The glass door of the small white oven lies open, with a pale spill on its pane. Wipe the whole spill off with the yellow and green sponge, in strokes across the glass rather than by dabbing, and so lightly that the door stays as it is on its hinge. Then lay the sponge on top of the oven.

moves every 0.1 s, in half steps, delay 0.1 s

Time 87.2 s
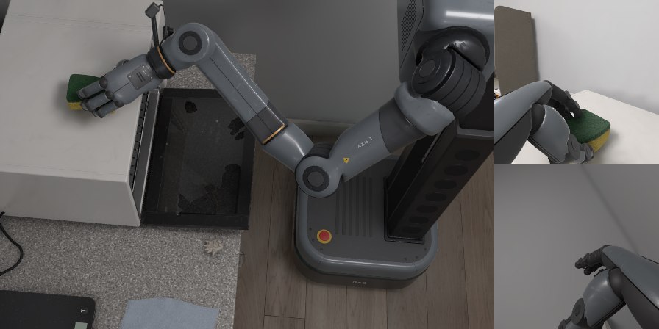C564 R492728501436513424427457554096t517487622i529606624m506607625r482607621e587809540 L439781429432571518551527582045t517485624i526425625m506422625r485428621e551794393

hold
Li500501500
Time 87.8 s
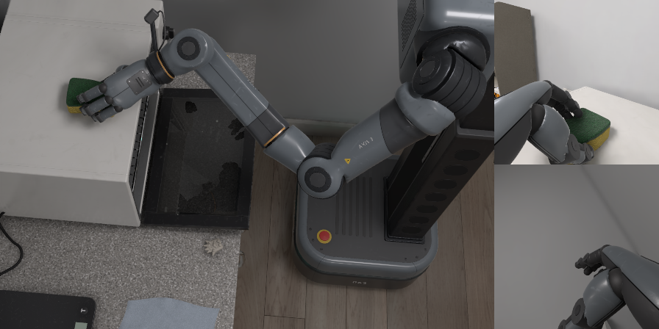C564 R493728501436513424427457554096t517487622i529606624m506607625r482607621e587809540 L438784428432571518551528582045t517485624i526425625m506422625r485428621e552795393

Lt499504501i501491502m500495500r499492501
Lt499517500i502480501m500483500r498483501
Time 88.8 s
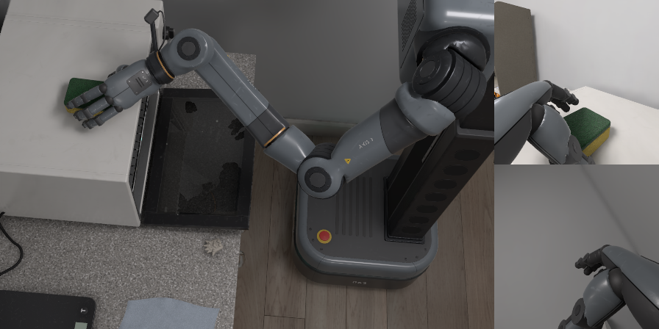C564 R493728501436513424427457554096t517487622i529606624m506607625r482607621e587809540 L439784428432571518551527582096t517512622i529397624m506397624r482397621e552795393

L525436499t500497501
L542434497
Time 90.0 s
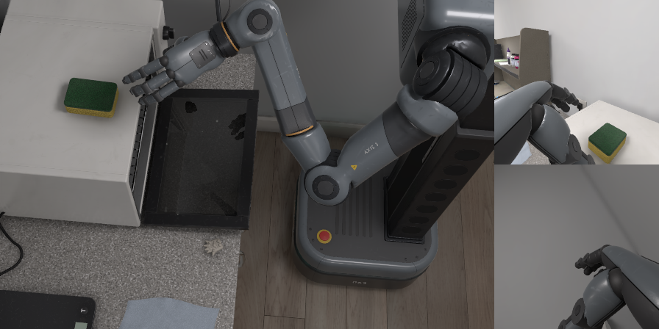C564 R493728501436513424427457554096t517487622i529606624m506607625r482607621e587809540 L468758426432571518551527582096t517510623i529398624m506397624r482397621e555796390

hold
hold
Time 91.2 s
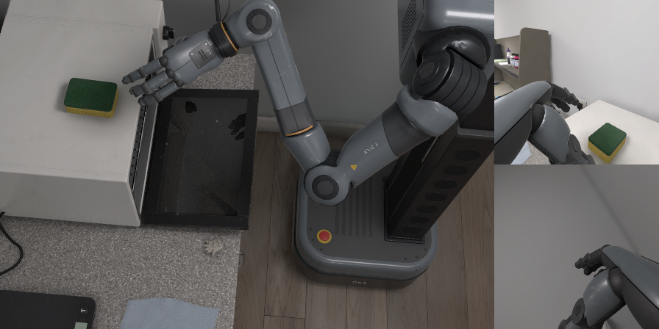C564 R493728501436513424427457554096t517487622i529606624m506607625r482607621e587809540 L468758426432571518551527582096t517510623i529398624m506397624r482397621e555796390

hold
hold
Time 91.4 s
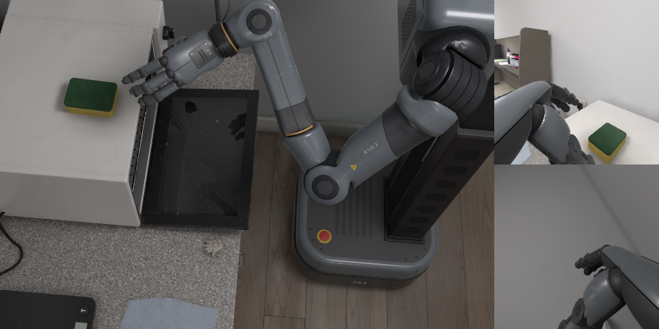C564 R493728501436513424427457554096t517487622i529606624m506607625r482607621e587809540 L468758426432571518551527582096t517510623i529398624m506397624r482397621e555796390

done
